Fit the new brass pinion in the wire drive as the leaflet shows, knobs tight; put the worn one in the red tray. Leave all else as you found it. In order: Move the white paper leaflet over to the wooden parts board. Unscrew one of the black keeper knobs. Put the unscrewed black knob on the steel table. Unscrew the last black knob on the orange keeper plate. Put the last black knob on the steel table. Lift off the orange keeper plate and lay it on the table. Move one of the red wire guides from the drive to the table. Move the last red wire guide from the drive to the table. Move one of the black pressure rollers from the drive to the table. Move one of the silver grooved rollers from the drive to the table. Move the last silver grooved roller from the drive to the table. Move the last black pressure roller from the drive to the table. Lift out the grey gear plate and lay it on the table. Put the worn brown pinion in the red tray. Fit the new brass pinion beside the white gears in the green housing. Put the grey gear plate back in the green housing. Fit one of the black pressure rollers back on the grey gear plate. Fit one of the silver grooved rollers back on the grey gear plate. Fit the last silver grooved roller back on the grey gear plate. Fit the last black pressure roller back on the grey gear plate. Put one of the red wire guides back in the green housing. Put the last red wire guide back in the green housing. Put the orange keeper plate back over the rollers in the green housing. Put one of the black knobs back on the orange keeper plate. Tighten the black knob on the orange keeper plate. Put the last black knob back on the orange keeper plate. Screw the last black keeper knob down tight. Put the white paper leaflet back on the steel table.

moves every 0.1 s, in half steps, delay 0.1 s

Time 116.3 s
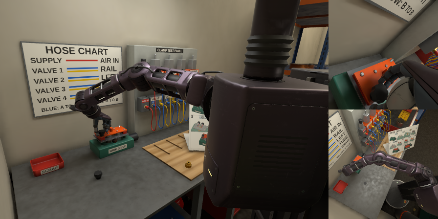C517 R428593452500600500546500589038t512514604i520564605m505564605r492534555l482533550e481522421

hold
hold
Rt500505500i500495500m500495500
R502498496500498500500
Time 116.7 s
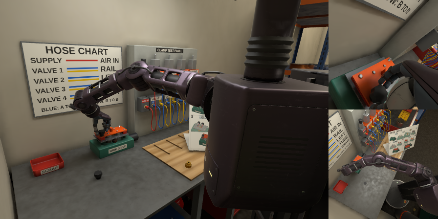C517 R428593452500600500548500588037t512514605i520564605m505564605r492534555l482533550e479521419

R503498498500496500500t500505500m500495500
R502496499500494500500t500504500i500496500m500495500
R502498499500488500500t500504500i500495500m500495500
R502498496500480500500t500499500m500499500
